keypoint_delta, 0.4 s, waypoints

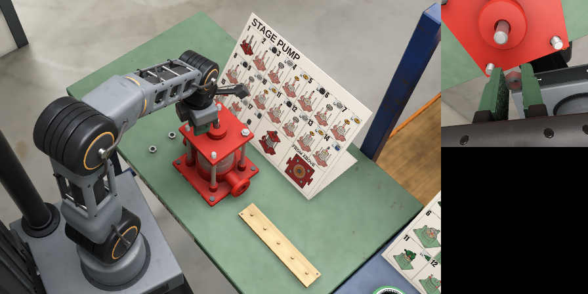R -30 1011 695, 1 100 0, 44 0 -90, 18. Base. Camera 1254, 2 85 53, 100 -2 0

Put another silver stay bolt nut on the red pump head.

R471516527499499482496500524 B500500500
